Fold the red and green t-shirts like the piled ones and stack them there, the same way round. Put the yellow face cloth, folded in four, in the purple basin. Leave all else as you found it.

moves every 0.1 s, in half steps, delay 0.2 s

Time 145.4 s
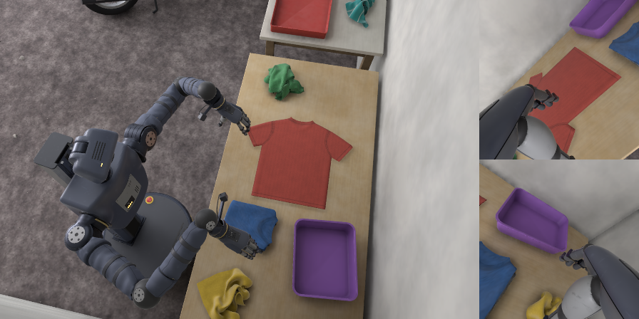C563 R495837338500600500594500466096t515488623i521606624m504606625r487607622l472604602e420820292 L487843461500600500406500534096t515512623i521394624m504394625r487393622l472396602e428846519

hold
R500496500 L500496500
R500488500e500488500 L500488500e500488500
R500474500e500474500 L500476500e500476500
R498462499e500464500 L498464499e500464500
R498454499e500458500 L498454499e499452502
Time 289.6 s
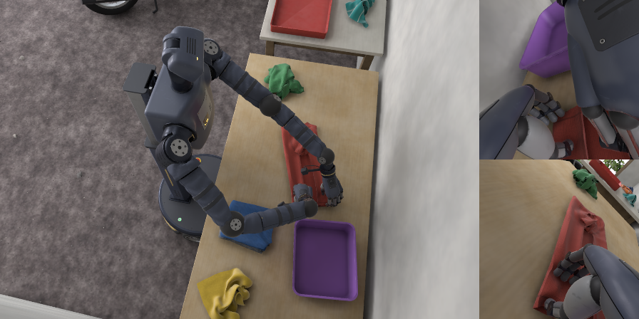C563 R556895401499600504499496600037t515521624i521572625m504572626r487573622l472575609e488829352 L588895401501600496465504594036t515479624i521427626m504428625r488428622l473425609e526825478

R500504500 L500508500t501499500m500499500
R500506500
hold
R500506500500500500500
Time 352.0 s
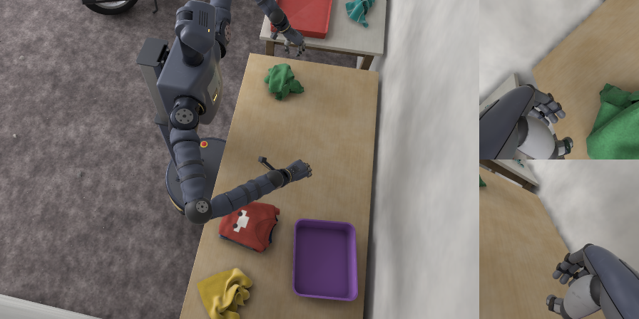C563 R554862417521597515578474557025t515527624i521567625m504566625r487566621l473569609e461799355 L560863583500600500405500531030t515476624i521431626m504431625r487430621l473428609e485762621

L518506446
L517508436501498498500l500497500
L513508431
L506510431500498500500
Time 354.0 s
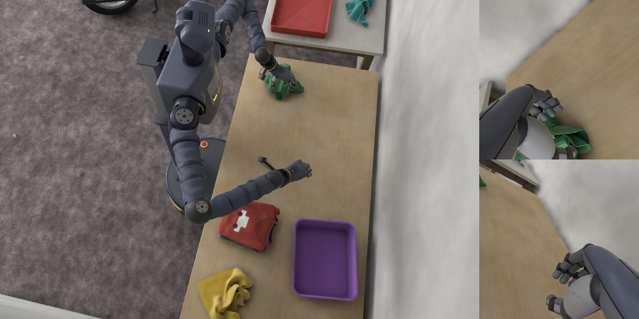C563 R554862417521597515578474557025t515527624i521567625m504566625r487566621l473569609e461799355 L545876539501600500403500523055t515489624i521418626m504418625r487417621l472415609e497811620

L497506501
L494512499
L492518498499500502500
L491524499
L491532499
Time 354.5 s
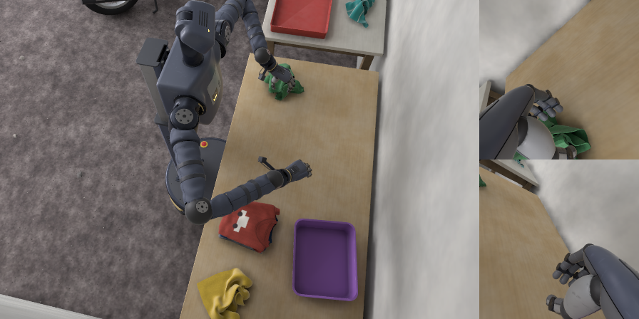C563 R554862417521597516578474557025t515527624i521567625m504566625r487566621l473569609e461799355 L544878539500600500403500523055t515489624i521418626m504418625r487417621l472415609e497812620

L492536498
L494538499
L497536501
L500532500
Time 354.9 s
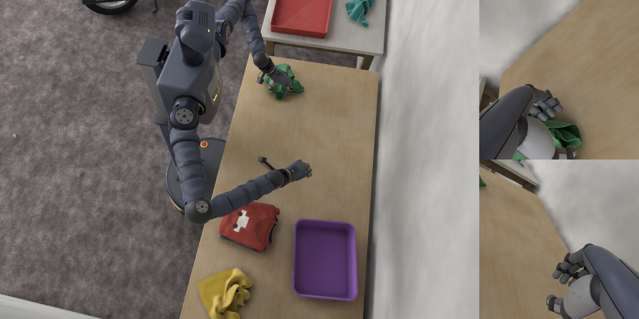C563 R554862417521597515578474557025t515527624i521567625m504566625r487566621l473569609e461799355 L542884538500600500403500523055t515489624i521418626m504418625r487417621l472415609e496816620

L500528500
L500522500
L500516500
L500508500
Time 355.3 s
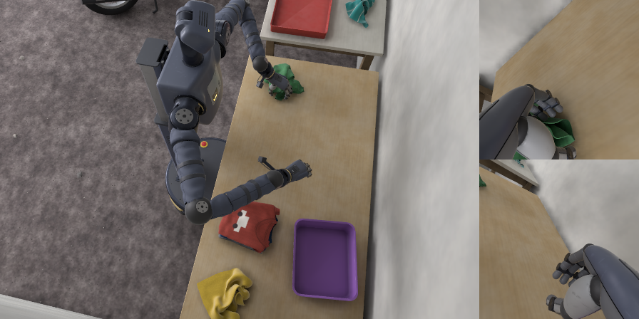C563 R554862417521597515578474557025t515527624i521567625m504566625r487566621l473569609e461799355 L542891538500600500403500523055t515489624i521418626m504418625r487417621l472415609e495820618

hold
hold
Lt500495500i500504500m500504500r500504500l500505500
Lt500494500i500505500m500505500r500505500
Li500505500m500505500r500505500l500505500
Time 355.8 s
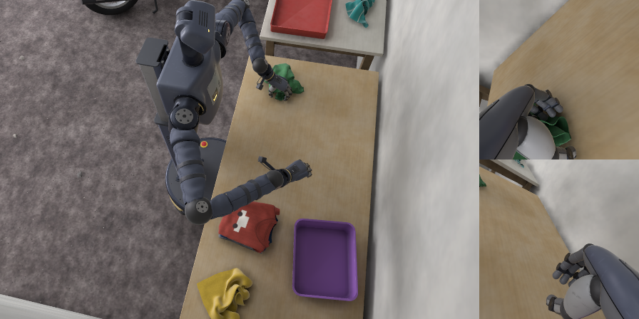C563 R554862417521597515578474557025t515527624i521567625m504566625r487566621l473569609e461799355 L542894538500600500403500523055t515489624i521418626m504418625r487417621l472415609e494821618

Lt500496500i500506500m500505500r500505500l500505500
Lt500496500i500506500m500505500r500505500l500505500
Li500506500m500505500r500505500l500505500
Lt500496500i500506500m500505500r500505500l500505500
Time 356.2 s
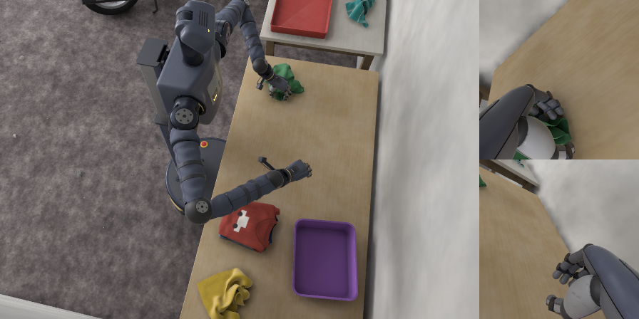C563 R554862417521597515578474557025t515527624i521567625m504566625r487566621l473569609e461799355 L542894538500600500403500523044t515483624i521424626m504424625r487423621l472421609e494821618

Lt500496500i500506500m500505500r500505500l500505500
Lt500496500i500506500m500505500r500505500l500505500
Lt500496500i500506500m500505500r500505500l500505500
Lt500496500i500506500m500505500r500505500l500505500
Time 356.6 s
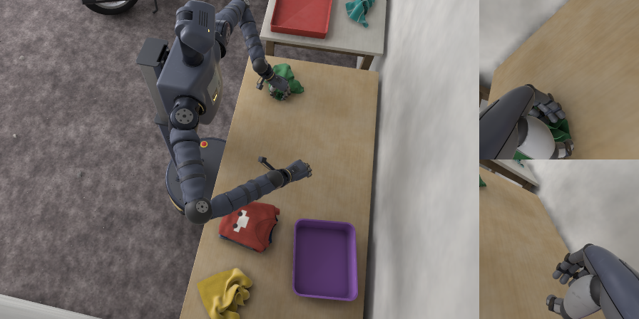C563 R554862417521597515578474557025t515527624i521567625m504566625r487566621l473569609e461799355 L542893538500600500403500523032t515478624i521432626m504430625r487429621l472428609e494821618

Lt500496500i500506500m500505500r500505500l500505500
Lt500496500i500506500m500505500r500505500l500505500
Lt500495500i500507500m500505500r500505500l501505500
Lt500495500i500507500m500505500r500505500l501505500
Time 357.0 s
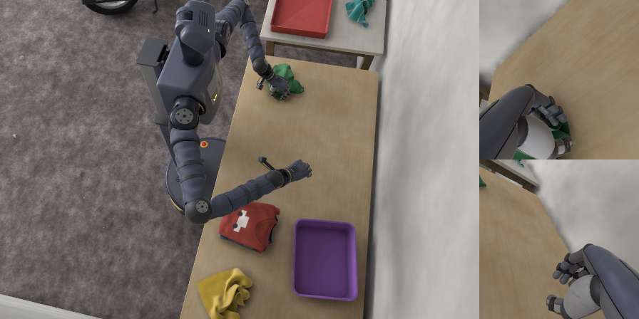C563 R554862417521597515578474557025t515527624i521567625m504566625r487566621l473569609e461799355 L542893538500600500403500523021t515474624i521439626m504436625r487436621l472434609e494821618

Lt500495500i500507499m500505500r500505500l500505500
Lt499495500i500507499m500505500r500505500l500505500
Lt499495500i500506499m500505500r500505500l500505500
Lt500495500m500505500r500505500l500505500
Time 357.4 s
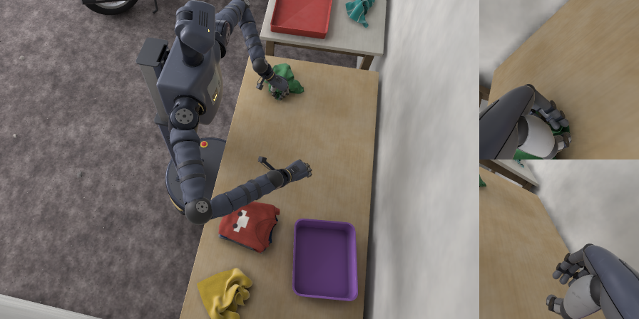C563 R554862417521597515578474557025t515527624i521567625m504566625r487566621l473569609e461799355 L542893538500600500403500523008t516468624i521447626m504442625r487442621l473440609e494821618

Lt500495500m500505500r500505500l500505500
Lt500494500m500505500r500505500l500505500
Lt500493500m500505500r500505500l500505500
Lt501492500
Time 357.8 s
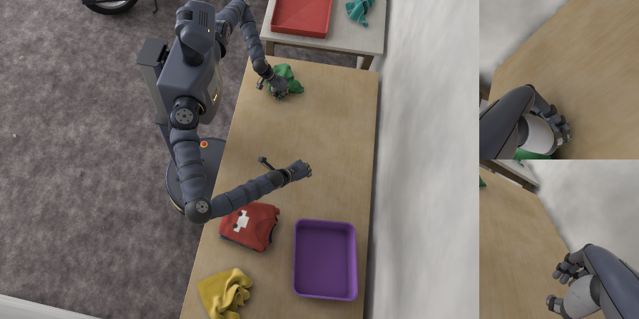C563 R554862417521597515578474557025t515527624i521567625m504566625r487566621l473569609e461799355 L542893538500600500403500523000t515464625i521453624m504448626r487447622l472446609e494821618

Lt501491499
Lt501489496i499504498m500503498
Lt503475490i498512495m500506496
Lt505463483i497518491m501510494
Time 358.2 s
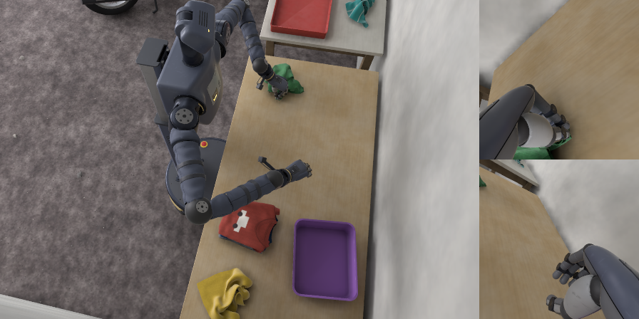C563 R554862417521597515578474557025t515527624i521567625m504566625r487566621l473569609e461799355 L542893538500600500403500523000t514461626i521452625m504452626r487453622l472451609e494821618

Lt506460480i498520490m501510494
hold
hold
hold
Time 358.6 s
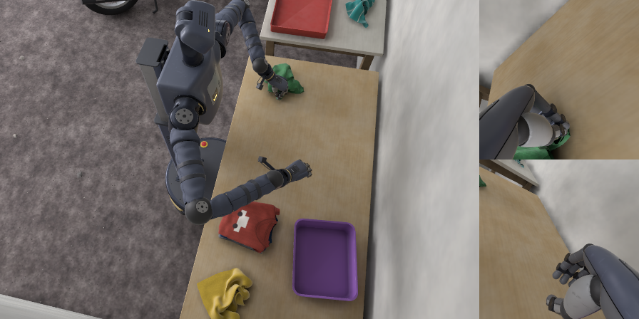C563 R554862417521597515578474557025t515527624i521567625m504566625r487566621l473569609e461799355 L542893538500600500403500523000t513456625i521451625m503453625r487453622l472451609e494821618

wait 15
L501492498
L502482497500502500500
L504472493500506500500
L503466490498508499500
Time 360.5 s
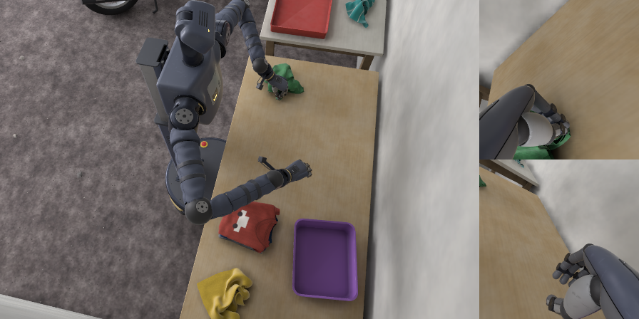C563 R554862417521597515578474557025t515527624i521567625m504566625r487566621l473569609e461799355 L542893538500600500403500523000t515455625i522450625m507452626r487453622l472451609e495821618

L505458484498508499500
L507454481500510500500
L510454478500512500500
L512458475500514500500
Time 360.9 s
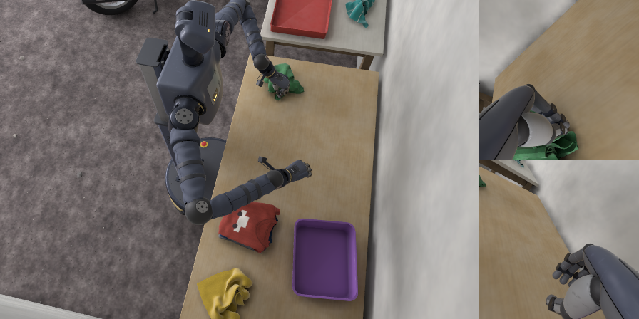C563 R554862417521597515578474557025t515527624i521567625m504566625r487566621l473569609e461799355 L543886536500600499404500528000t515455625i522450625m507452626r487453622l472451609e496818619

L513460470500514500500e524502491
L514462469500514500500
L512466468500514500500t500502500i500499500m497497500r500496500l501496500
L511472469500512500500t500503499i500498500m497496500
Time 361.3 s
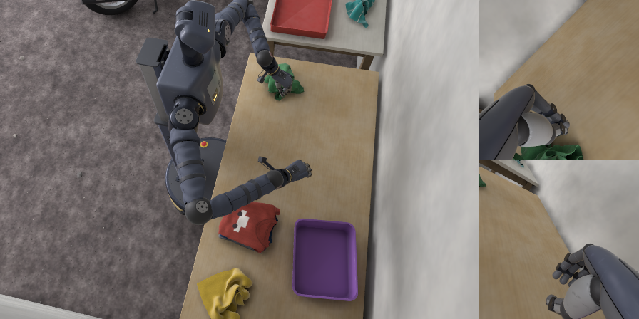C563 R554862417521597515578474557025t515527624i521567625m504566625r487566621l473569609e461799355 L546876530500600500407500537000t515455625i522450625m507452626r487453622l472451609e500818617

L510480476500510500500t499503499m497497500
L507488483500508500500t500498498i500501499m499499500
L503494490t500496498i500502499
L501498498i500503500m500501500
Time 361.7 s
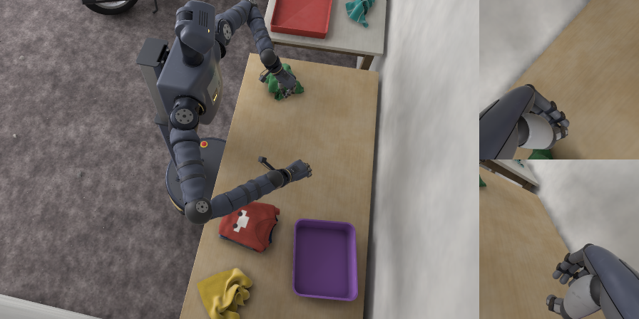C563 R554862417521597515578474557025t515527624i521567625m504566625r487566621l473569609e461799355 L548870524500600500411500545000t514458624i522448626m504449626r487449622l473448609e505821614

Lt501496499
hold
hold
hold
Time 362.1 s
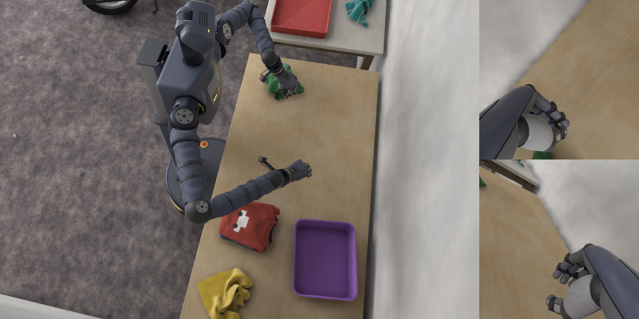C563 R554862417521597515578474557025t515527624i521567625m504566625r487566621l473569609e461799355 L549869523500600500412500547000t513457623i522448626m503449626r487449622l473447609e506821613

hold
Lt501497499m501502499
hold
hold
Lt501496499
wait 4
Lt501497499
hold
Li500501499m500501499l499499500
L498502503500498500500t501505501i501493501m500493501r500492501l498493501
L498504508500496500500t501519501i501481501m500479502r500483501l497482501
L496506514500494500500t501523501i500475500m500477502r500478501l499476500
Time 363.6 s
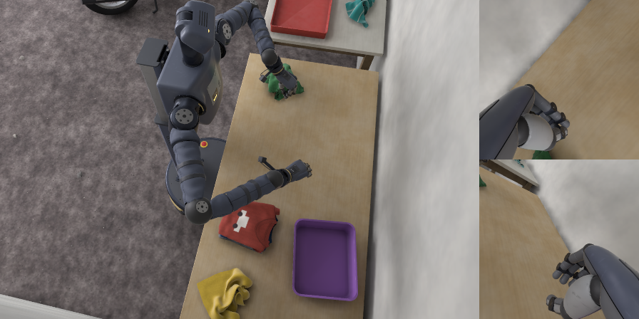C563 R554862417521597515578474557025t515527624i521567625m504566625r487566621l473569609e461799355 L549869523500600500412500547000t514458624i522449626m504449625r487449622l472447609e506821613

L494510518500492500500t500522500i499483499m500479499r501485499l501483500
L492512521500490500500i498489499m500489498r501491499l501490499
L493514524500488500500m500495498r500493499l502495499
L494514526500488500500l501496499
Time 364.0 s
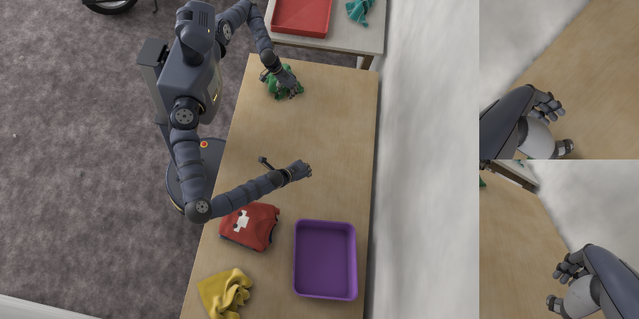C563 R554862417521597516578474557025t515527624i521567625m504566625r487566621l473569609e461799355 L548871526500600500409500542041t515481625i522426626m504424626r488427622l471423610e504820615

L492514525500490500500
L492512525500490500500
L493514524500488500500
L494512522500490500500
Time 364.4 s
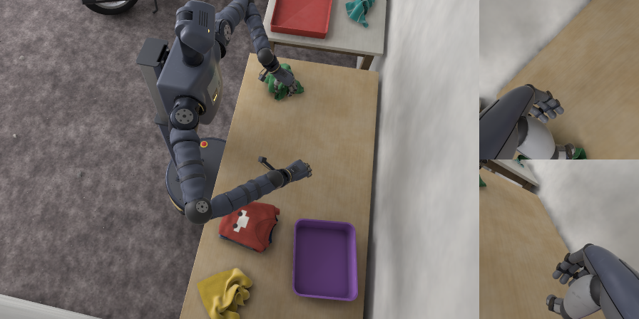C563 R554862417521597516578474557025t515527624i521567625m504566625r487566621l473569609e461799355 L546874532500600500406500534048t514485625i521422626m504421625r487421622l472419609e500816618

L494510518502492501500
L496508514502494501500
L497506510500496500500
hold
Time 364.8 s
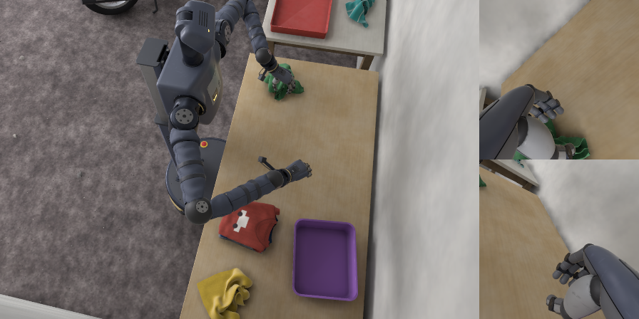C563 R554862417521597516578474557025t515527624i521567625m504566625r487566621l473569609e461799355 L545877536500600500404500528048t514485625i521422626m504421625r487421622l472419609e498813620

hold
Lt501498500i500502500m500501500r500501500l500501500
L498504503t501494500i500506500m500505500r500505500l500505500
L496510507500498500500
L494516510m500505500r500504500l500505500
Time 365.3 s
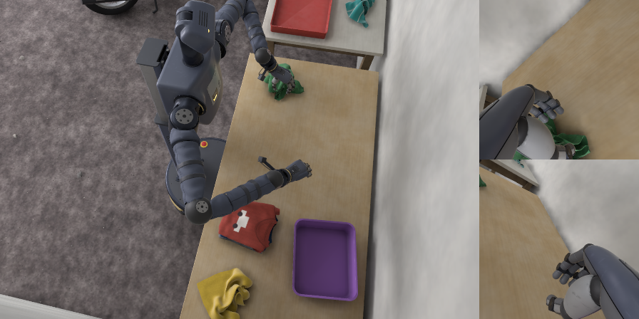C563 R554862417521597515578474557025t515527624i521567625m504566625r487566621l473569609e461799355 L545877537500600500404500526047t515484625i521422626m504422625r487421622l472419609e498812620

L491520511t500494499i500504499m500501500r500502500l500502500
L490524513t500499500i500500499m500501500
L491528511i500499500
L495530509
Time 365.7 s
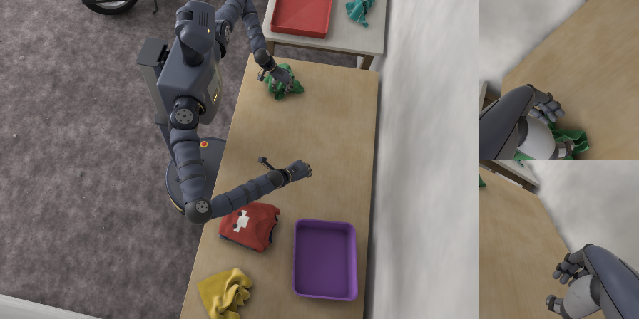C563 R554862417521597515578474557025t515527624i521567625m504566625r487566621l473569609e461799355 L543880539500600500403500526035t515478625i521429626m504427625r487426622l472425609e496811621

L497532505
L497532501
L497532501499500497500
L499530502500500496500
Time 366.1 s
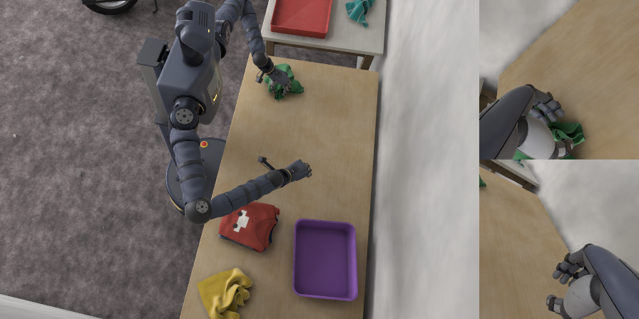C563 R554862417521597515578474557025t515527624i521567625m504566625r487566621l473569609e461799355 L542887541500600500403500526036t515478625i521428625m504427625r487427622l472425609e495812621

L499526502500500496500
L500520500499500497500
L500514500
L498508499
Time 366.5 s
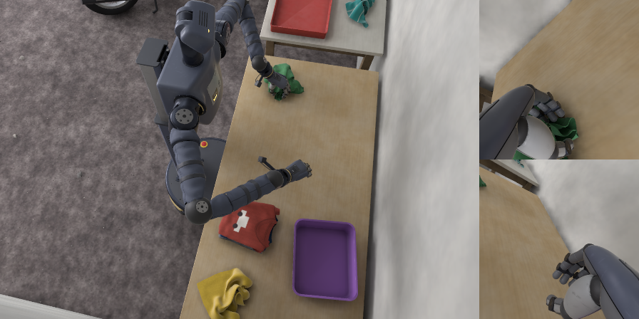C563 R554862417521597515578474557025t515527624i521567625m504566625r487566621l473569609e461799355 L542893541502600500403502526036t515478625i521428625m504427625r487427622l472425609e494816620

hold
L500500500
hold
Lt500495500i500505500m500504500r500504500l500504500
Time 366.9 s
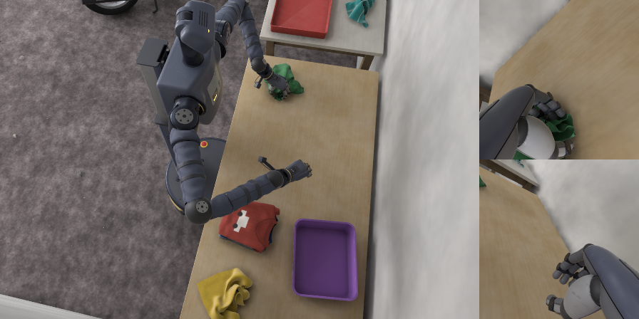C563 R554862417521597515578474557025t515527624i521567625m504566625r487566621l473569609e461799355 L542895541503600500403503526036t515478625i521428625m504427625r487427622l472425609e494817620

L500502500m500505500r500505500l500505500
Lt500495500i500506500r500505500l500505500
L500504500t500495500i500506500m500505500r500505500l500505500
L500506500t500495500i500506500m500505500r500505500l500505500
Lt500495500i500506500m500505500r500505500l500505500
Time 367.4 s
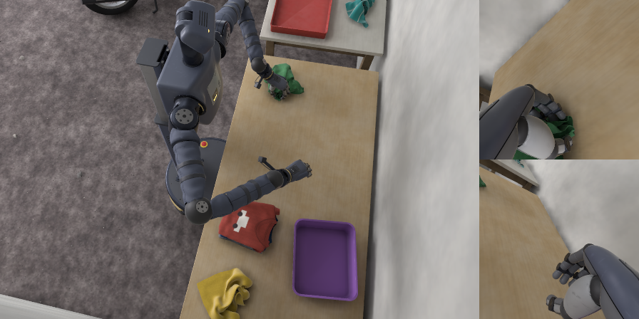C563 R554862417521597515578474557025t515527624i521567625m504566625r487566621l473569609e461799355 L542896541503600500403503526027t515474625i521432626m504432625r487432622l472429609e494818620

L499506502t500495500i500506500m500505500r500505500l501505500
Lt500495500i500506500m500505500r500505500l501505500
Lt500494499i500506499m500505500r500505500l500505500
L502504501t500493499i500507499m500505500r500505500l500505500
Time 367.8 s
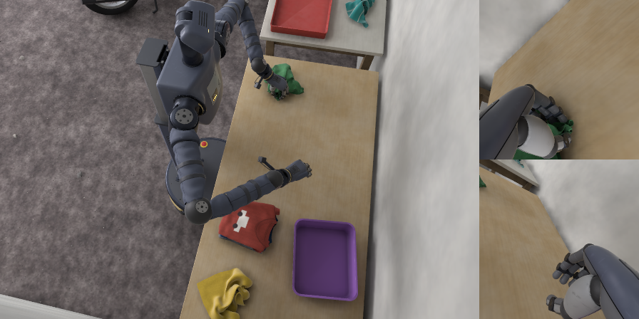C563 R554862417521597516578474557025t515527624i521567625m504566625r487566621l473569609e461799355 L542896541503600499403503526014t515469625i521440626m504438625r487438622l472436609e493818619

Lt500493499i500506500m500505500r500505500l500505500
Lt500495500i500505500m500505500r500505500l500505500
Lt500495500i500506499m500505500r500505500l500505500
Lt500493499i500507498m500505500r500506500l500505500
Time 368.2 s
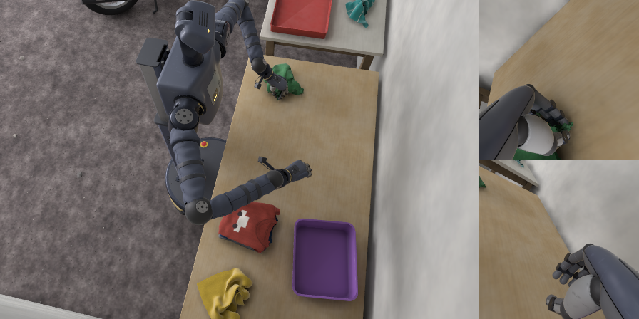C563 R554862417521597516578474557025t515527624i521567625m504566625r487566621l473569609e461799355 L542896541503600499403503526004t515464625i521446626m504444625r487444622l472442609e494818619

Lt500498499m500505500r500506500l500505500
Li499503499m500506500r500505500l500505500
Lt501489497i499505498m500502499
L496504502t502475491i498511495m501504497
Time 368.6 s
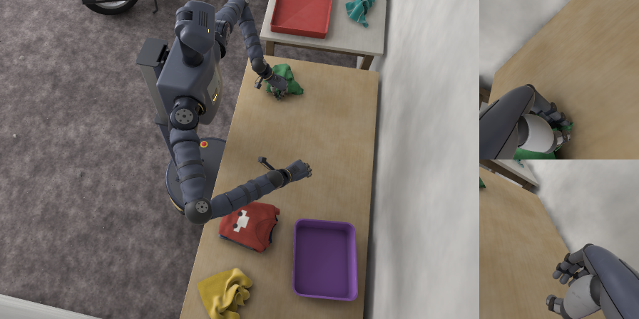C563 R554862417521597516578474557025t515527624i521567625m504566625r487566621l473569609e461799355 L542896541503600499403503526002t515466626i522449626m504448626r487451622l472448609e494818619

Lt504463484i498518492m501507495
L499502502t505460480i498522490m501509494
hold
L502504501
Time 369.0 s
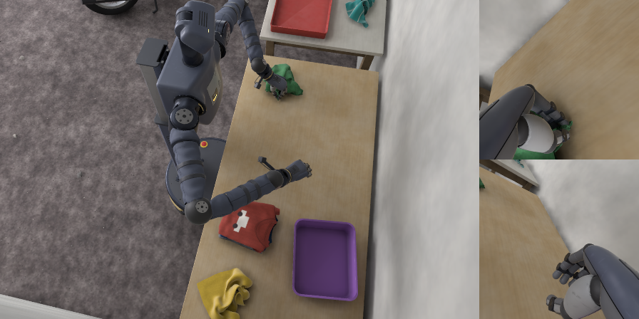C563 R554862417521597516578474557025t515527624i521567625m504566625r487566621l473569609e461799355 L542896541503600500403503526001t515463625i521447626m504448625r487452622l472451609e493818620

Lm500510495
hold
hold
hold
L499502502m502510495
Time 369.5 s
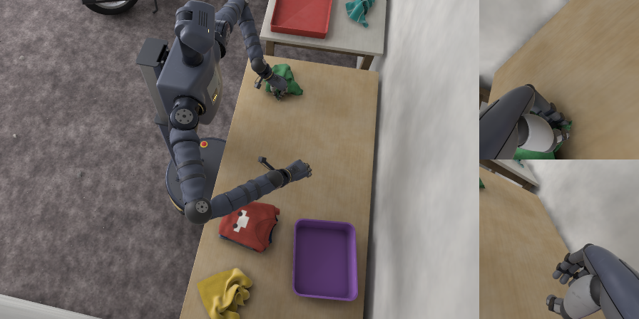C563 R554862417521597516578474557025t515527624i521567625m504566625r487566621l473569609e461799355 L542896541503600499403503526000t514462625i520447626m503448625r487453622l472451609e493818619

hold
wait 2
L500504500
hold
hold
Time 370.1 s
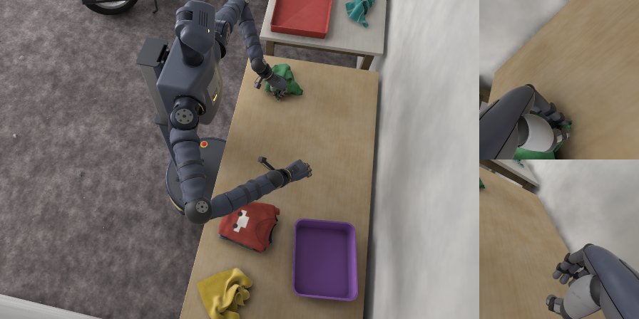C563 R554862417521597516578474557025t515527624i521567625m504566625r487566621l473569609e461799355 L542896541503600499403503526000t515462625i520447626m504448625r487453622l472451609e493818620

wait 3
L500496500
L502492501
L503486499499502502500
L502480497501504503500
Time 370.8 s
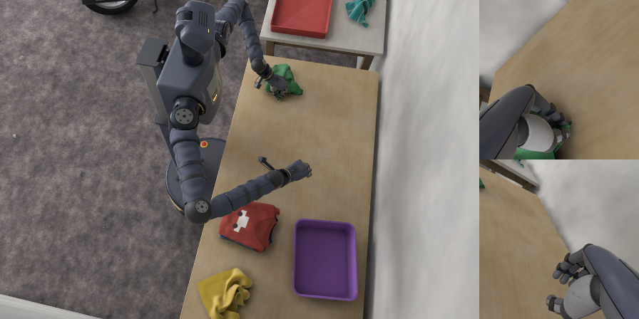C563 R554862417521597516578474557025t515527624i521567625m504566625r487566621l473569609e461799355 L542896541503600500403503526000t515462625i520447626m504448625r487453622l472451609e493818620

L502474492501504503500
L502470492501504503500
L503468490501504503500
L504470489499504502500
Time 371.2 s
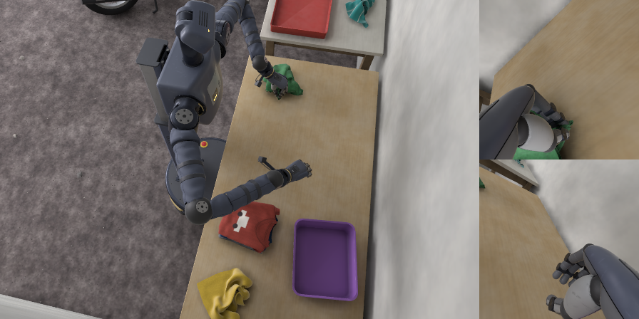C563 R554862417521597515578474557025t515527624i521567625m504566625r487566621l473569609e461799355 L542892540501600500404501528000t515462625i520447626m504448625r487453622l472451609e495816620

L505472487500506500500
L504472486500506500500
L504474486500506500500
L503480488500506500500
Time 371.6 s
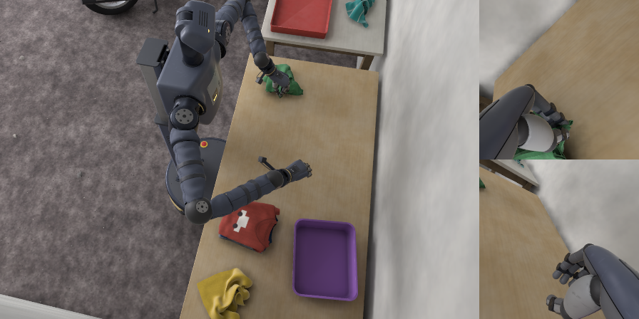C563 R554862417521597515578474557025t515527624i521567625m504566625r487566621l473569609e461799355 L543885538500600500405500531000t515462625i520447626m504448625r487453622l472451609e496814620

L503484488
L502490492500502500500
L502494497500502500500
L501498498
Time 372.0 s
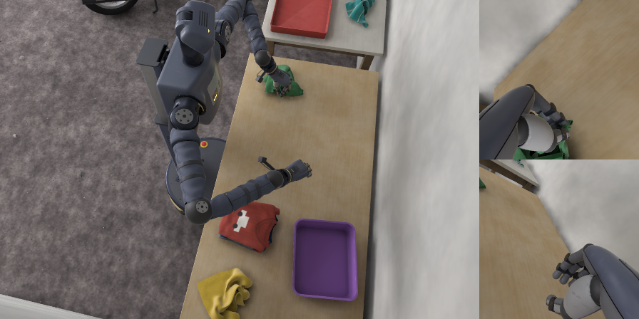C563 R554862417521597515578474557025t515527624i521567625m504566625r487566621l473569609e461799355 L544880535500600500406500535000t515462625i520447626m504448625r487453622l472451609e497814620

hold
hold
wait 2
L507496500498502499500
L516490500499504497500
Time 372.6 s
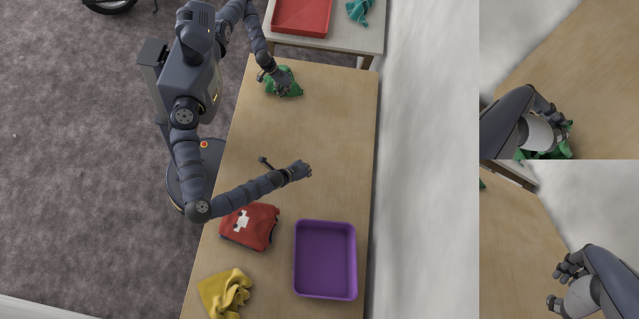C563 R554862417521597515578474557025t515527624i521567625m504566625r487566621l473569609e461799355 L544880534500600500407500536000t515462625i520447626m504448625r487453622l472451609e498814619

L528482500500504496500
L535478500499506495500
L542474499498508496500
L550472502499510495500
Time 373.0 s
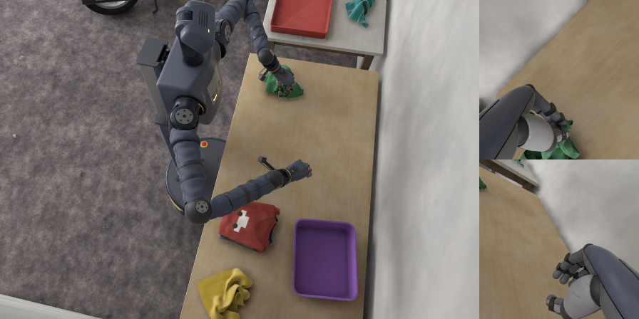C563 R554862417521597515578474557025t515527624i521567625m504566625r487566621l473569609e461799355 L549877534502600499408503538000t515462625i520447626m504448625r487453622l472451609e498813619

L554472504497510494500
L554474504497510494500
L554476504497510494500
L553480505496508495500
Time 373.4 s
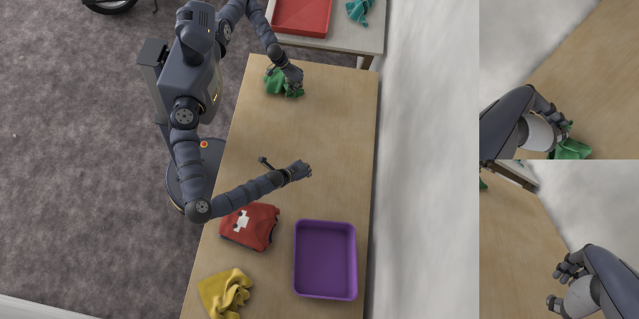C563 R554862417521597515578474557025t515527624i521567625m504566625r487566621l473569609e461799355 L560871535506600497411507545000t515462625i520447626m504448625r487453622l472451609e500811619

L553482508496508495500
L555482509497510494500
L557482510499510495500
L556484512498510496500
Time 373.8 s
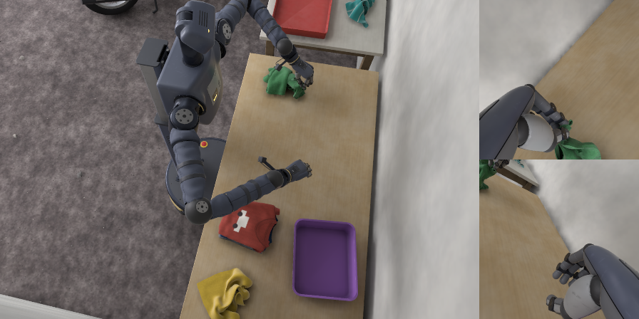C563 R554862417521597515578474557025t515527624i521567625m504566625r487566621l473569609e461799355 L570867535509599494414511550000t515462625i520447626m504448625r487453622l472451609e502811618

L556486515496510495500
L556488515496508495500
L550488513498508496500
L543490514499508497500
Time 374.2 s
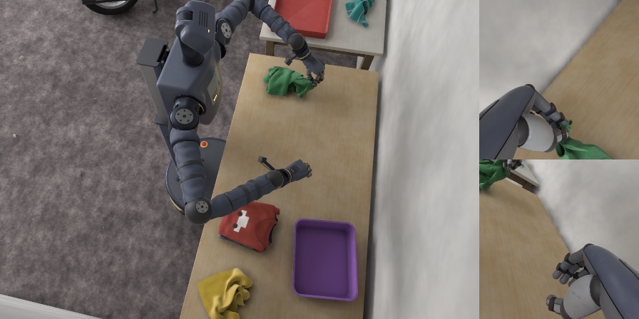C563 R554862417521597515578474557025t515527624i521567625m504566625r487566621l473569609e461799355 L584863538512599491419515556000t515461625i520447626m504448625r487453622l472451609e505812617

L533494510499506497500
L524498507499504497500
L511498504
hold
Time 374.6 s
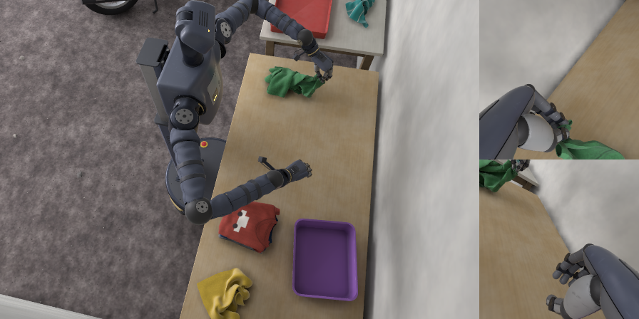C563 R554862417521597515578474557025t515527624i521567625m504566625r487566621l473569609e461799355 L593862540513599489422517560000t515461625i520447626m504448625r487453622l472451609e509813615

hold
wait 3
L499502502
hold
L500500500
